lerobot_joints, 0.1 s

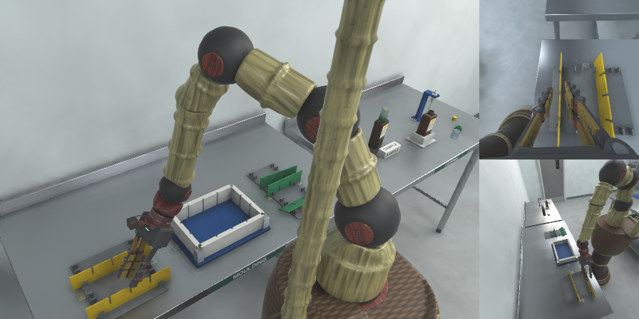R joints -36 32 31 104 89 31 25, 373 423 102, -15 53 -84, 97 26 -1, 27. Torso joints 424. Base. Camera -391 543 1052, 70 -39 -59, -44 -89 6
{"j1.pos": -35.6, "j2.pos": 31.6, "j3.pos": 31.4, "j4.pos": 104.0, "j5.pos": 89.4, "j6.pos": 31.2, "j7.pos": 24.9, "grip.pos": 20, "t1.pos": 423.8, "forward.pos": 0.0, "left.pos": 0.0, "turn_left.pos": 0.0}

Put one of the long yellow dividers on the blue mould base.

{"j1.pos": -36.7, "j2.pos": 30.3, "j3.pos": 33.3, "j4.pos": 103.9, "j5.pos": 95.3, "j6.pos": 30.2, "j7.pos": 23.5, "grip.pos": 20, "t1.pos": 423.8, "forward.pos": 0.0, "left.pos": 0.0, "turn_left.pos": 0.0}
